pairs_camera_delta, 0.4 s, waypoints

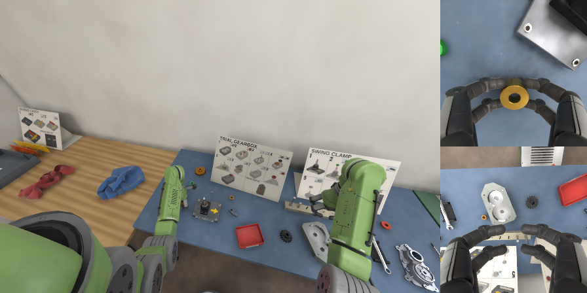R 408 263 619, 0 74 67, -97 -16 18, 22, tips 18 -19 131, 18 19 130, -18 19 130, -18 -19 131. L -209 316 886, 0 75 67, 26 64 -72, 23, tips 19 20 130, 18 -19 130, -18 -20 130, -18 20 131. Base. Camera 842, 0 -74 -67

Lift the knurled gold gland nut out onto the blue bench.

R: position x=+0 y=+0 z=+0 thumb thumb_x=+0 thumb_y=+0 thumb_z=+0 index index_x=+0 index_y=+0 index_z=+0 middle middle_x=+0 middle_y=+0 middle_z=+0 ring ring_x=+0 ring_y=+0 ring_z=+0 | L: position x=+1 y=+5 z=+4 rotation rx=+0.5 ry=+0.0 rz=+0.1 grip=-1 thumb thumb_x=+0 thumb_y=+1 thumb_z=+0 index index_x=+0 index_y=-1 index_z=+0 middle middle_x=+0 middle_y=-1 middle_z=+0 ring ring_x=+0 ring_y=+1 ring_z=+0 | base forward=+0 left=+0 turn_left=+0.0
